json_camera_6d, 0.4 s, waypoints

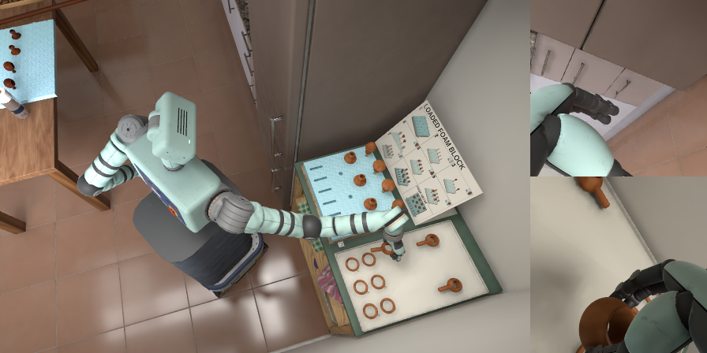R 464 266 1260, -9 27 96, 48 85 -20, 44, tips 13 11 104, 20 67 105, 5 68 105. L -498 -82 1734, -6 10 99, -74 67 -11, 81, tips 13 10 103, 18 -89 104, 3 -90 105. Base. Camera 2216, -3 -42 -91
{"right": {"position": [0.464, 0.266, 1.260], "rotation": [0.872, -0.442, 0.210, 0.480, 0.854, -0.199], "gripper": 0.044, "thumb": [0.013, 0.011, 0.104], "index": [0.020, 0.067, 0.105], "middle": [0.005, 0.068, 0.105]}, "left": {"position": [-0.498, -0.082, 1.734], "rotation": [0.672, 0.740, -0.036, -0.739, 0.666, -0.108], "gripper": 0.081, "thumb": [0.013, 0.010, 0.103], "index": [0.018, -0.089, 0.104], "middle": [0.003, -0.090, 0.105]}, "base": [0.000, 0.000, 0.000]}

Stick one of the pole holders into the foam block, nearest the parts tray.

{"right": {"position": [0.444, 0.229, 1.250], "rotation": [0.809, -0.586, -0.049, 0.546, 0.778, -0.311], "gripper": 0.029, "thumb": [0.014, 0.031, 0.101], "index": [0.019, 0.056, 0.104], "middle": [0.005, 0.059, 0.104]}, "left": {"position": [-0.500, -0.083, 1.735], "rotation": [0.672, 0.740, -0.037, -0.738, 0.666, -0.108], "gripper": 0.081, "thumb": [0.013, 0.010, 0.103], "index": [0.018, -0.089, 0.104], "middle": [0.003, -0.090, 0.105]}, "base": [0.000, 0.000, 0.000]}
